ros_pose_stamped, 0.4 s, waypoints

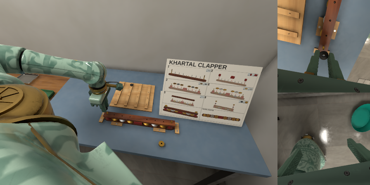R 47 -493 764, -1 0 -100, -72 -69 1, 110. L 273 425 923, 0 0 -100, -83 -56 -1, 21. Base. Head 43 46. Camera 116 55 1402, 51 48 -72, 68 -73 0
right_pose: {position: {x: 0.0474, y: -0.4925, z: 0.7643}, orientation: {x: 0.920, y: -0.392, z: -0.005, w: 0.001}}
right_gripper: {position: 0.1100}
left_pose: {position: {x: 0.2734, y: 0.4252, z: 0.9227}, orientation: {x: -0.882, y: 0.471, z: -0.001, w: 0.003}}
left_gripper: {position: 0.0209}
base: {forward: 0.0000, left: 0.0000, turn_left: 0.000}
head: {pan: 0.752, tilt: 0.798}

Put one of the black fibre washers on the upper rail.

right_pose: {position: {x: 0.0474, y: -0.4926, z: 0.7643}, orientation: {x: 0.920, y: -0.392, z: -0.005, w: 0.001}}
left_pose: {position: {x: 0.2753, y: 0.4250, z: 0.9100}, orientation: {x: -0.882, y: 0.471, z: -0.001, w: 0.003}}
left_gripper: {position: 0.0003}
head: {pan: 0.750, tilt: 0.798}
